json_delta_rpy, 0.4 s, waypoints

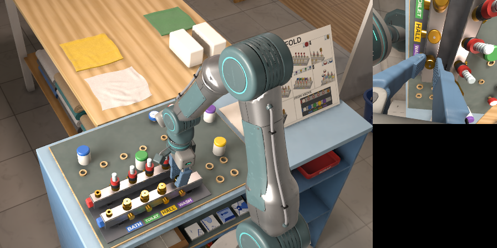R 406 21 84, 3 0 -100, 99 -10 3, 21. Base. Camera -330 502 1172, 59 -40 -70, -52 -85 5

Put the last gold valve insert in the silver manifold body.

{"arm": {"position": {"x": -0.1, "y": 0.1, "z": -0.2}, "grip": 0.40}, "base": {"forward": 0.1, "left": 0.2, "turn_left": 0.0}}
